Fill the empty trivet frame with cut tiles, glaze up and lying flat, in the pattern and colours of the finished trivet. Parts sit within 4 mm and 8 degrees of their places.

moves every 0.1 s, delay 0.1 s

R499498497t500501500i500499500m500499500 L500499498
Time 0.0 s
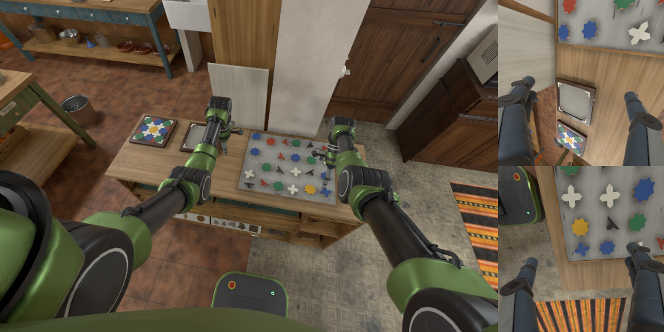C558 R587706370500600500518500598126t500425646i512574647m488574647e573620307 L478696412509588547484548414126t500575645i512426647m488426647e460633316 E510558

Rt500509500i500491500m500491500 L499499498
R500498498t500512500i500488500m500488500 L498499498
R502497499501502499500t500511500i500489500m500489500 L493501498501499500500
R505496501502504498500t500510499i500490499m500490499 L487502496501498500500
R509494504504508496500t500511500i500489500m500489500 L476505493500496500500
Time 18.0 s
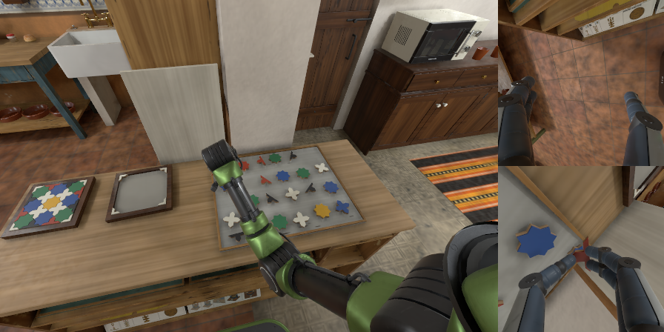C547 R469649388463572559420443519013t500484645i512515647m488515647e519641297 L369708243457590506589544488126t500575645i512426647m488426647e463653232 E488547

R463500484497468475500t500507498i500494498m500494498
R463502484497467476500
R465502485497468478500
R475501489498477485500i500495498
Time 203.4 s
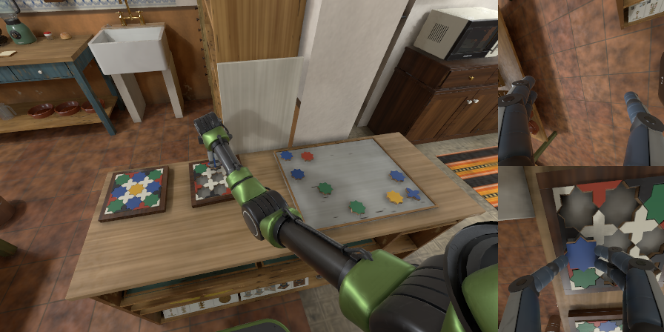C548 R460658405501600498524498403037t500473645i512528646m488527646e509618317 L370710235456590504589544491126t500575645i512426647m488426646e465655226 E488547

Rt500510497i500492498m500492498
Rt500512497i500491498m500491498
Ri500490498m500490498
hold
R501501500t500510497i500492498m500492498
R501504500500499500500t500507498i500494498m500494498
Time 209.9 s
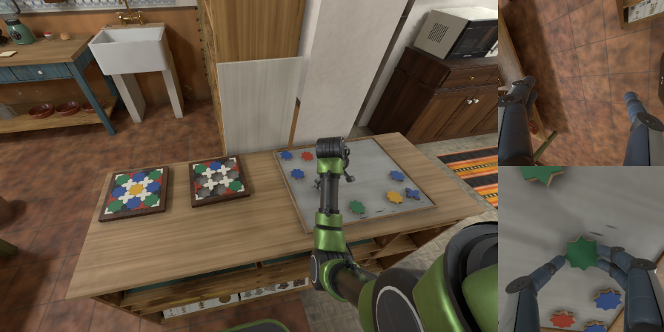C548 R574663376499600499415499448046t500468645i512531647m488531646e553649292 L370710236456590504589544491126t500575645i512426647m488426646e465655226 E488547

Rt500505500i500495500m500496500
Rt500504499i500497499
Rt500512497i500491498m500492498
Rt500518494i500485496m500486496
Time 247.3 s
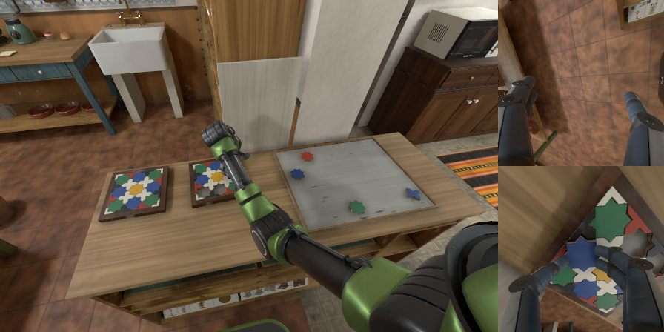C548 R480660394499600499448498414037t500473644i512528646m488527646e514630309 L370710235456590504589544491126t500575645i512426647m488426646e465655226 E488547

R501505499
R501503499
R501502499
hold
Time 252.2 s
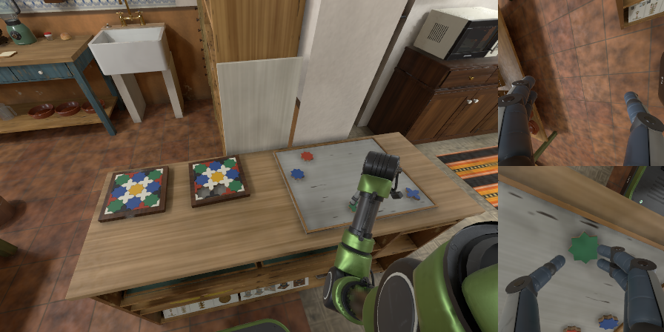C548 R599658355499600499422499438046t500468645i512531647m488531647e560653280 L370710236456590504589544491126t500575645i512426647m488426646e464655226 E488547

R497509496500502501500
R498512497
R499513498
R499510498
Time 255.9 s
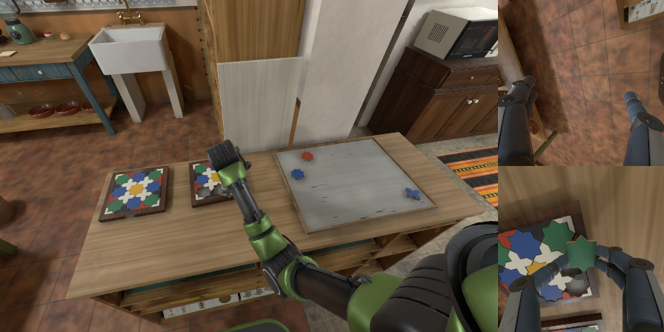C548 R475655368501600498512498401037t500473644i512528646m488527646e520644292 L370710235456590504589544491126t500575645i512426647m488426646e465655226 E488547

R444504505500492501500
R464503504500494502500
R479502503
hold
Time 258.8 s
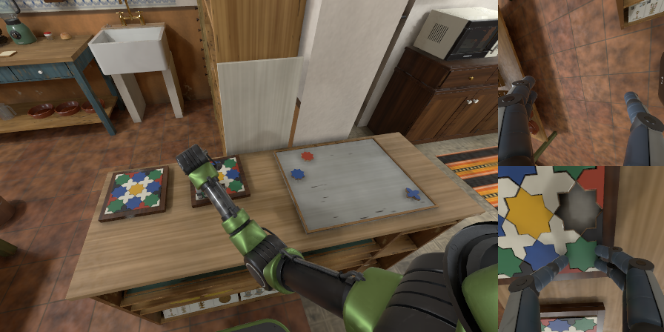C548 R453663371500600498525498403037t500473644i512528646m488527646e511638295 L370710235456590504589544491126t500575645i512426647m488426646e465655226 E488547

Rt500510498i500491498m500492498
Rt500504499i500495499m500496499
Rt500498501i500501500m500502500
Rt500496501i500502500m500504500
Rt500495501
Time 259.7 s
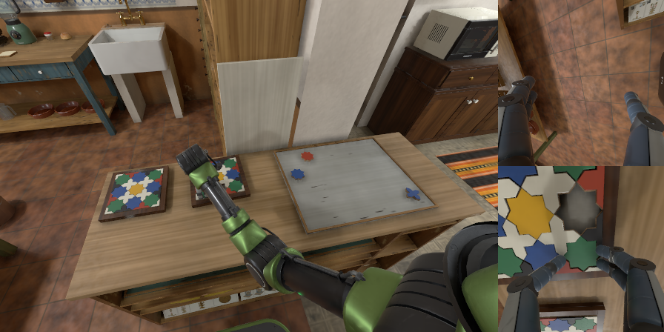C548 R453662371500600498525498403044t500468646i512530646m488530646e511638295 L370710236456590504589544491126t500575645i512426647m488426646e465655227 E488547

R505491500501501500500t500499500
R514489503501503500500t500501500i500501500
R529487506500505500500
R548488511500508500500
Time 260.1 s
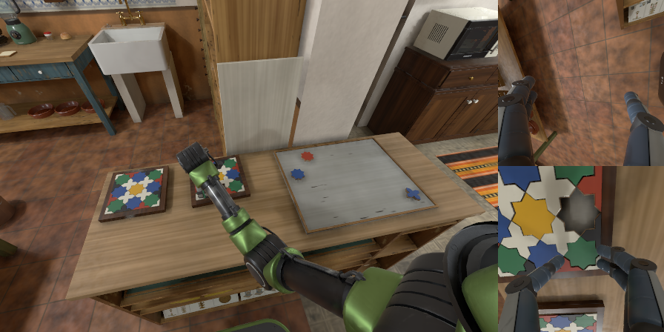C548 R454660371500600499524499403047t500467646i512531646m488531646e511638295 L370710235456590504589544491126t500575645i512426647m488426646e465655226 E488547

R567490516500512500500
R582493519500515500500
R592496521500518500500
R596498522500519500500
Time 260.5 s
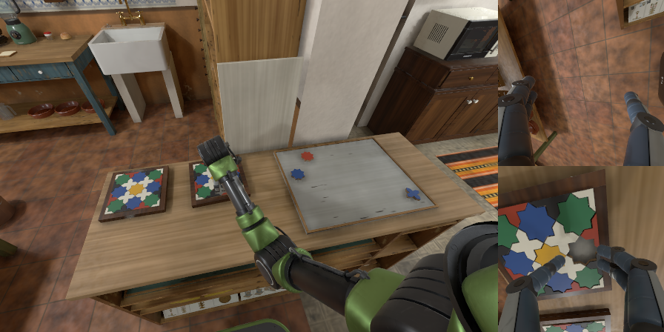C548 R473657376500600499512499401046t500468646i512531646m488531646e519641296 L370710235456590504589544491126t500575645i512426647m488426646e465655226 E488547

R598499523500520499500
R598499523500520499500
R598499523500521499500
R597499523500520500500
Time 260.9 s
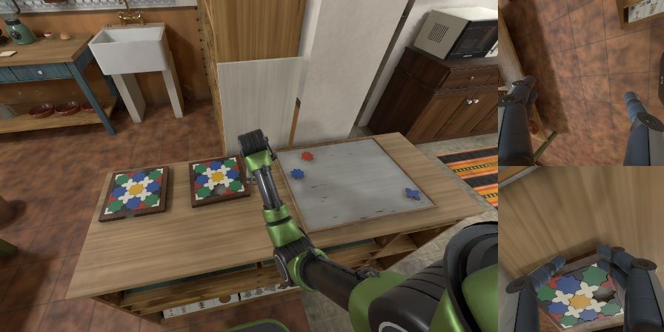C548 R505656384499600499490499401046t500468646i512531646m488531646e531644298 L370710235456590504589544491126t500575645i512426647m488426646e465655226 E488547

R594501522500520500500
R585502519500517499500
R571502516500515499500
R552502511500510499500
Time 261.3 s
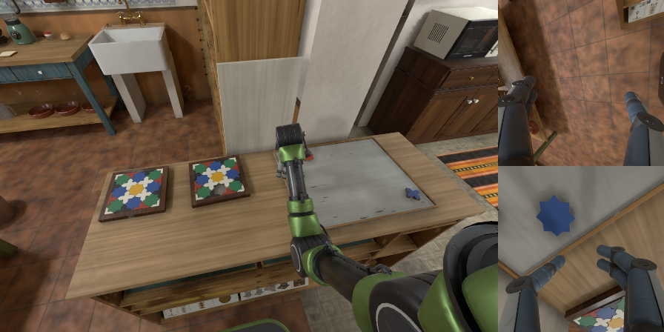C548 R536657391499600499468498405046t500468646i512531646m488531646e542643301 L370710235456590504589544491126t500575645i512426647m488426646e465655226 E488547

R532501507500507499500
R516501503
hold
hold
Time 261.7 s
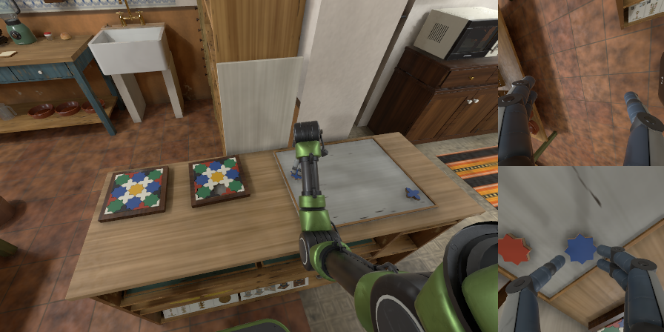C548 R550658395499600498458498409046t500468646i512531646m488531646e546642303 L370710235456590504589544491126t500575645i512426647m488426646e465655226 E488547

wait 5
R499499499
hold
hold
hold
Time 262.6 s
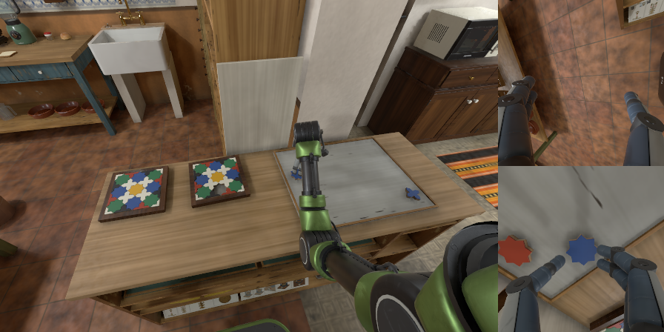C548 R550658395500600499458499409046t500468646i512531646m488531646e546642304 L370710235456590504589544491126t500575645i512426647m488426646e465655226 E488547

R499508500
R498516500500500501500
R498519500
R499515499
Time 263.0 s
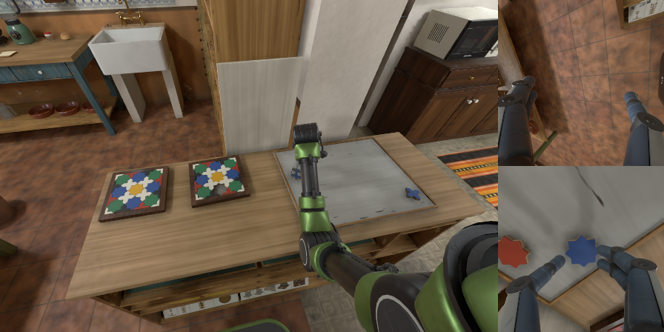C548 R550661395499600498458498409046t500468646i512531646m488531646e546643303 L370710235456590504589544491126t500575645i512426647m488426646e465655226 E488547

R500508499
R500504499t500504500i500496500m500496500
Rt500505500i500495500m500495500
Rt500505500
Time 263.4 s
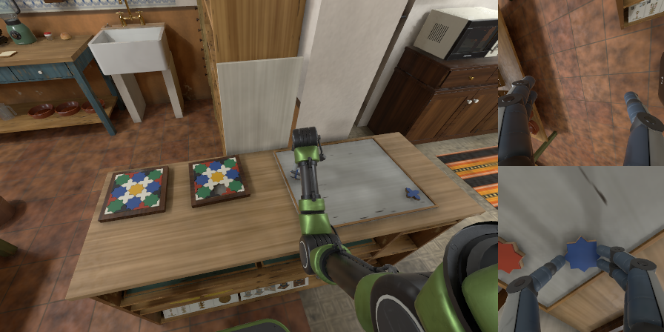C548 R549664395499600499458498409043t500469646i512530646m488529646e546644302 L370710235456590504589544491126t500575645i512426647m488426646e465655226 E488547

Rt500504499
Rt500512496i500491498m500491498
Rt500519493i500485496m500486496
R500499499t500516495i500486496
R500492499t500514496i500488497m500488497
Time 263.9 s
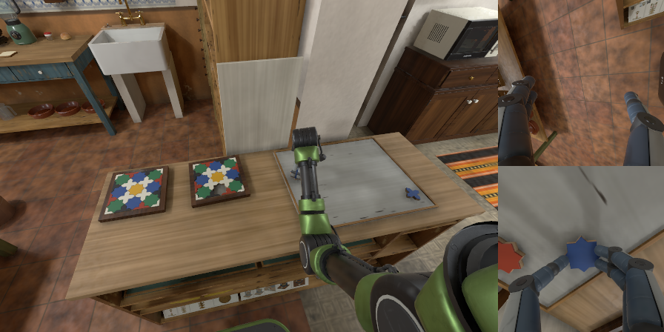C548 R549664395499600499458498409037t500473644i512528647m488527646e546644302 L370710236456590504589544491126t500575645i512426647m488426646e465655226 E488547

R500484499t500513496m500489497
R498478499t500512497i500489497m500490497
R493478497501498500500
R481483494500496500500i500490497
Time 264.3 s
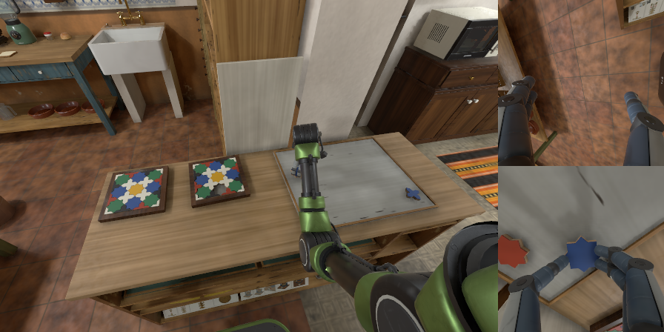C548 R549659395499600499458498409037t500473644i512528647m488527646e546643303 L370710235456590504589544491126t500575645i512426647m488426646e465655226 E488547

R467488491500492500500t500511497
R450492487500488500500m500491498
R437496483500485500500
R427498481500483500500
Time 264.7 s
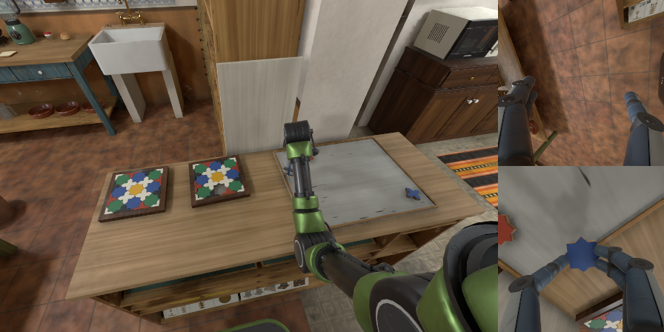C548 R537655392499600499467499405037t500473644i512528646m488527646e543643303 L370710235456590504589544491126t500575645i512426647m488426646e465655226 E488547

R422499479500481500500
R421499479500480500500
R420499478500480501500
R420499479500481501500
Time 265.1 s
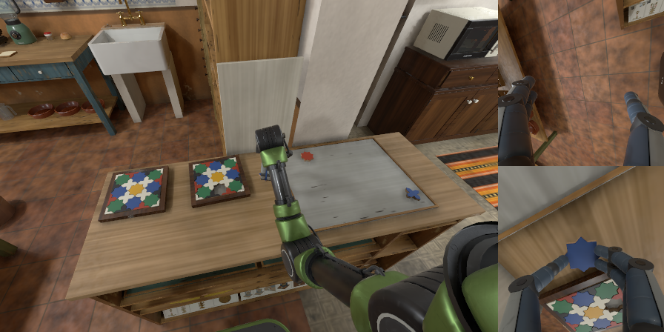C548 R512655386500600499488499401037t500473644i512528646m488527646e534644299 L370710235456590504589544491126t500575645i512426647m488426646e465655226 E488547

R420499479500481501500
R423500480500482501500
R427502480500482501500
R437503483500485500500
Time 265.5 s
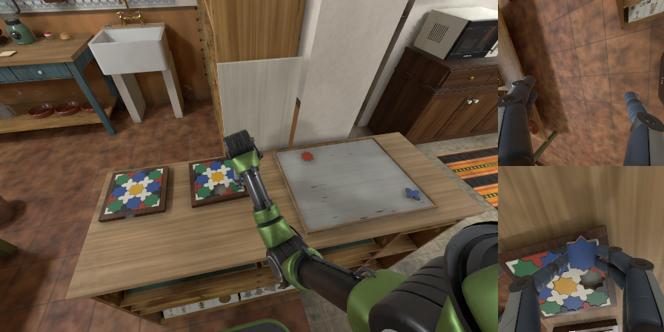C548 R485656379500600499510499401037t500473644i512528646m488527646e525643297 L370710235456590504589544491126t500575645i512426647m488426646e465655226 E488547

R450504486500488500500
R467503490500492501500
R481503494
R492501497500498501500
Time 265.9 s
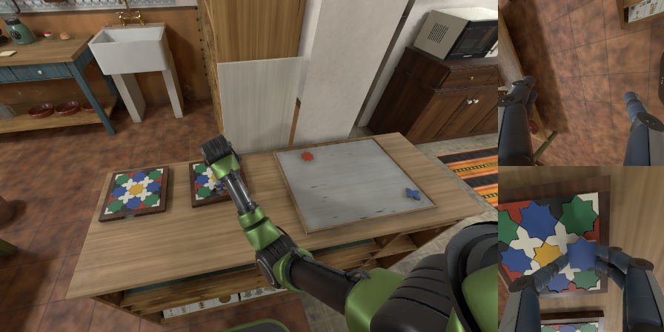C548 R470657375500600498523498403037t500473644i512528646m488527646e518641296 L370710235456590504589544491126t500575645i512426647m488426646e465655226 E488547

hold
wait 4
R502499499
hold
R502499499
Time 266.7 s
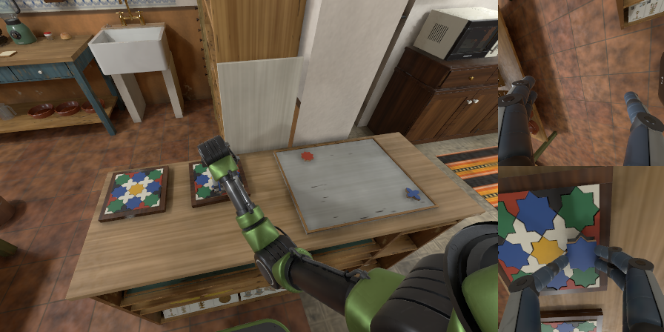C548 R468657375500600498524499403037t500473644i512528646m488527646e517641296 L370710235456590504589544491126t500575645i512426647m488426646e465655226 E488547

hold
hold
R501504500
R500509500500500499500
R500511500
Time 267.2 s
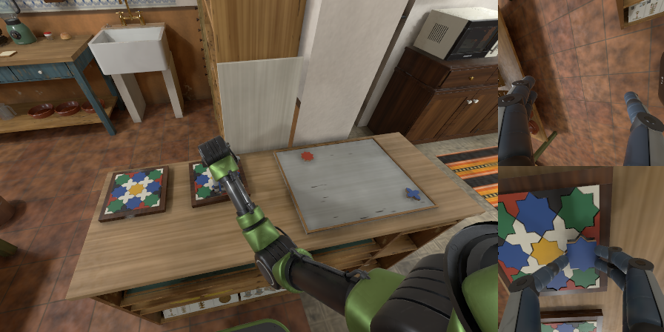C548 R468658375500600498524499403037t500473644i512528646m488527646e517641296 L370710235456590504589544491126t500575645i512426647m488426646e465655226 E488547

R500510499
R501507499
R501506499
hold
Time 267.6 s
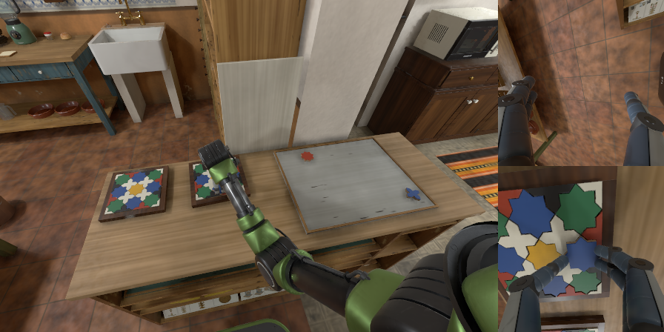C548 R468661375501600498524498403037t500473644i512528646m488527646e518641295 L370710235456590504589544491126t500575645i512426647m488426646e465655226 E488547

R501503499
hold
hold
hold
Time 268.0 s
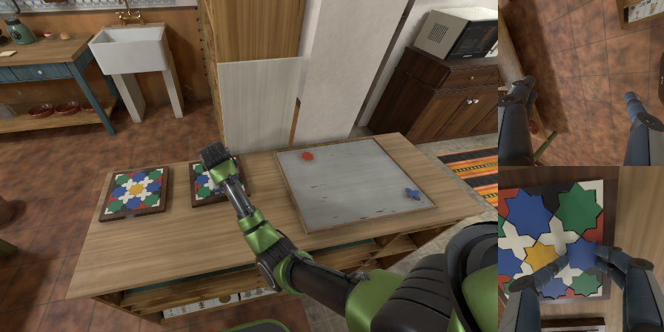C548 R468663375501600498524498403037t500473644i512528646m488527646e518642294 L370710235456590504589544491126t500575645i512426647m488426646e465655226 E488547

hold
Rt500510498i500492498m500492498
Rt500504499i500496499m500496499
Rt500498501i500501500m500501500
Rt500496501i500503500m500503500
Rt500495501
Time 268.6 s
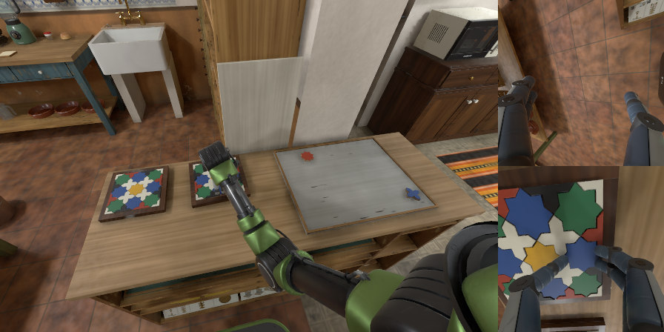C548 R468663375501600498524498403038t500472645i512528646m488527646e518642294 L370710235456590504589544491126t500575645i512426647m488426646e465655226 E488547

hold
R501498500t500497500
R501496500
R502492500t500491500i500508500m500509500
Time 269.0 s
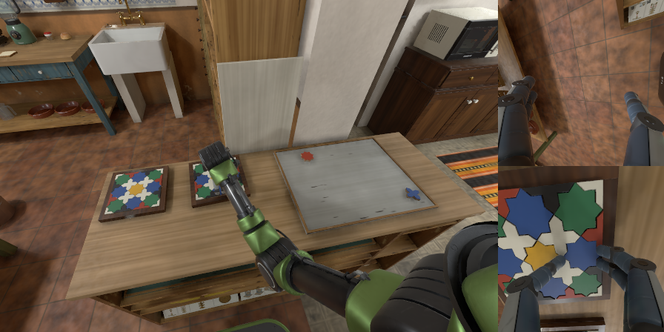C548 R468662375501600498524498403045t500468646i512530646m488530646e518642295 L370710236456590504589544491126t500575645i512426647m488426646e465655226 E488547

R503486500t500484500i500516500m500517500
R510481502500502500500t500478500i500524500m500524500
R520477505500504500500t500476500i500525500m500527500
R534476510500507500500t500474500i500527500m500523501
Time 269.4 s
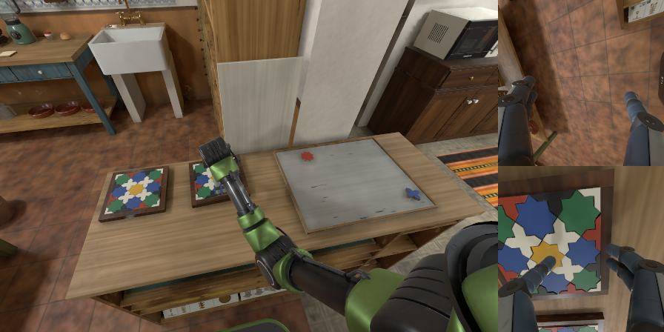C548 R470658375501600498523498403082t500450646i512549647m488549647e518641296 L370710235456590504589544491126t500575645i512426647m488426646e465655226 E488547

R547477514500510500500t500481500i500521500m500517500
R558479518500512500500m500510500
R565483520500514500500t500495499m500507499
R568485521500514500500i500501500
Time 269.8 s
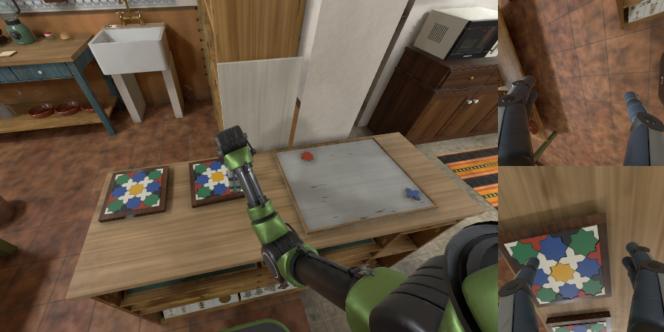C548 R485651380500600498512498401126t500427646i512574647m488571647e522640299 L370710235456590504589544491126t500575645i512426647m488426646e465655226 E488547

R569486521500515500500
R569486521500515499500t500499500
R569487521500515499500
R569487520500515499500
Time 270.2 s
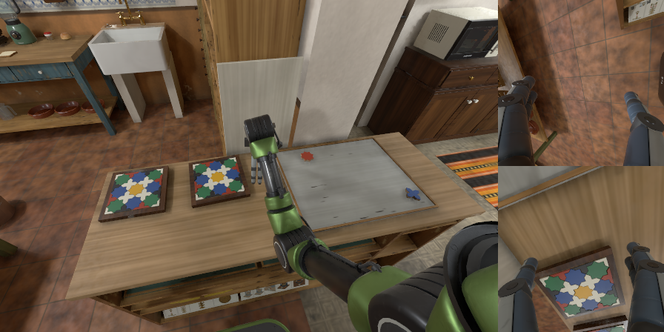C548 R508646388500600498495498400126t500425645i512574647m488574647e529640304 L370710235456590504589544491126t500575645i512426647m488426646e465655226 E488547

R567488520500514500500
R560488518501513500500
R550490515501510500500
R536493510500507499500
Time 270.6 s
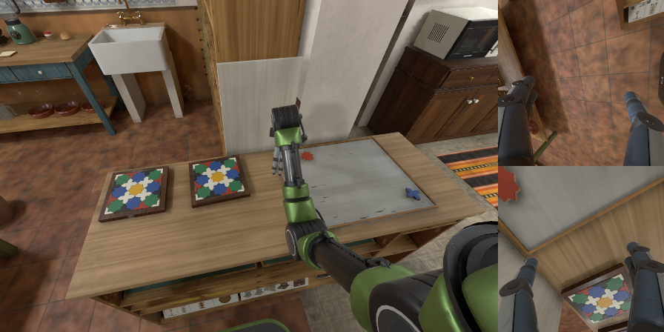C548 R529642394499600498479498402126t500425645i512574647m488574647e537637309 L370710235456590504589544491126t500575645i512426647m488426646e465655226 E488547

R523495506500505499500
R512497503
hold
hold
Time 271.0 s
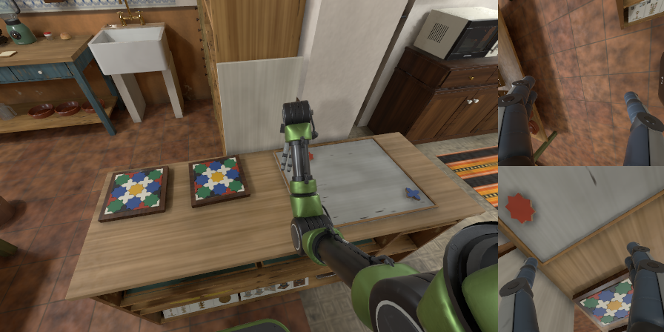C548 R537641397500600498474498404126t500425645i512574647m488574647e541636312 L370710235456590504589544491126t500575645i512426647m488426646e465655226 E488547

hold
R500499499
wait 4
R499499499
hold
hold
hold
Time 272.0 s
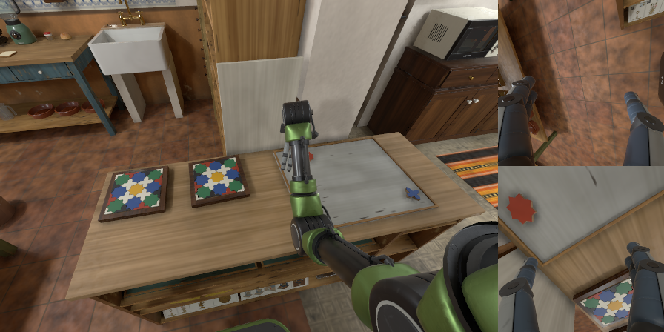C548 R537641397500600498473498404126t500425645i512574647m488574647e541636312 L370710235456590504589544491126t500575645i512426647m488426646e465655226 E488547

hold
hold
hold
hold
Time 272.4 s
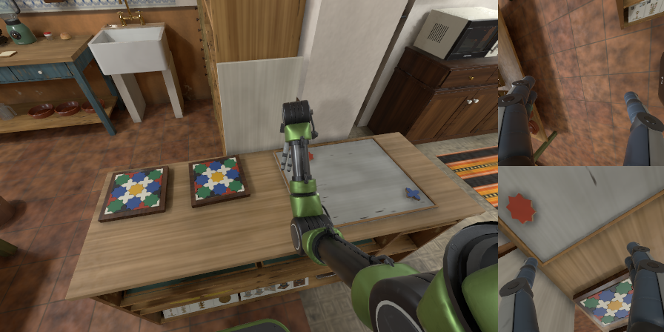C548 R536641397500600498473498404126t500425645i512574647m488574647e541636312 L370710235456590504589544491126t500575645i512426647m488426646e465655226 E488547

hold
hold
hold
hold
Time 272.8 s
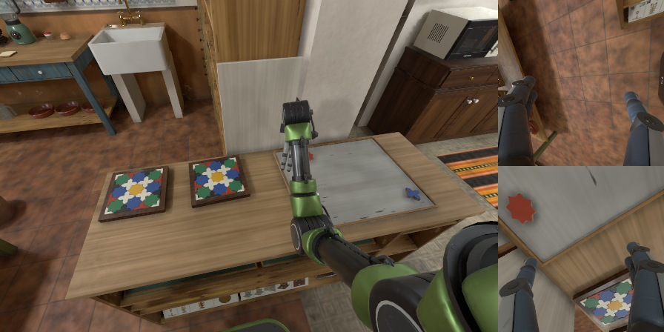C548 R536641397500600498473498404126t500425645i512574647m488574647e541636312 L370710235456590504589544491126t500575645i512426647m488426646e465655226 E488547

done
